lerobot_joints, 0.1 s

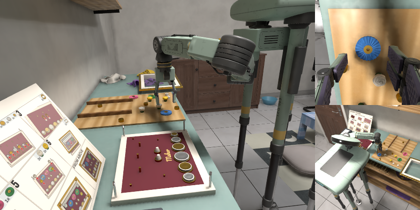R joints -65 107 73 132 -114 -91 20, 555 -34 78, 0 0 -100, 100 -1 0, 64. Torso joints 572. Base. Camera 661 844 383, -7 -93 -35, -99 10 -5
{"j1.pos": -64.5, "j2.pos": 106.8, "j3.pos": 73.0, "j4.pos": 132.0, "j5.pos": -113.8, "j6.pos": -91.0, "j7.pos": 20.3, "grip.pos": 54, "t1.pos": 571.9, "forward.pos": 0.0, "left.pos": 0.0, "turn_left.pos": 0.0}

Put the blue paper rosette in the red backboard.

{"j1.pos": -64.7, "j2.pos": 106.6, "j3.pos": 73.4, "j4.pos": 132.4, "j5.pos": -113.4, "j6.pos": -90.5, "j7.pos": 20.3, "grip.pos": 54, "t1.pos": 571.5, "forward.pos": 0.0, "left.pos": -0.2, "turn_left.pos": 0.0}
